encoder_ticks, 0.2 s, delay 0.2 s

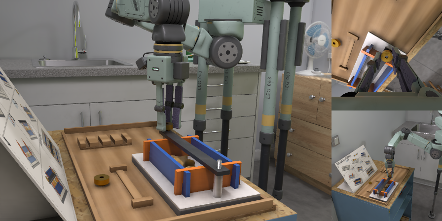R joints 44 111 -89 107 -69 85 154, 690 97 900, 0 1 -100, -100 4 0, 27. Torso joints 618. Base. Camera 1311 523 1095, -80 -56 -22, -57 82 2
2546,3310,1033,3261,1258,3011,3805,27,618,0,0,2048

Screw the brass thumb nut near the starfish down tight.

2543,3276,1057,3262,1228,3046,3558,42,619,0,0,2048
